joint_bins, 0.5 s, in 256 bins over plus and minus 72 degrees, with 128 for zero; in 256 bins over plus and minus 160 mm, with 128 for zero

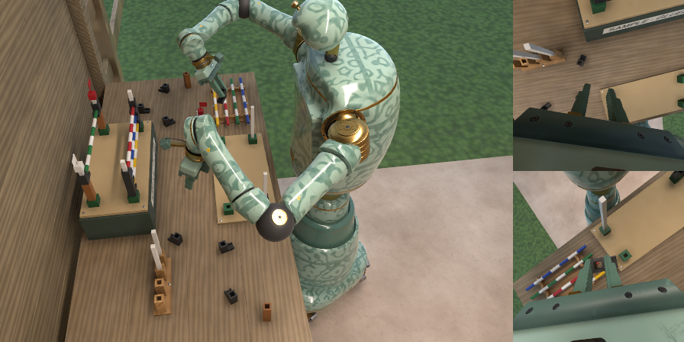R joints 105 56 -100 107 -96 116 -143, 368 -239 198, -45 21 -87, 42 91 0, 21. L joints 83 45 -58 109 126 -128 -102, 490 208 239, 20 -11 -97, -45 -89 1, 30. Torso joints 349. Base. Camera 422 1055 1188, -9 -67 -74, -99 14 0

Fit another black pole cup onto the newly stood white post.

131 111 133 144 131 131 125 31 121 134 139 100 111 131 120 70 128 128 128 128
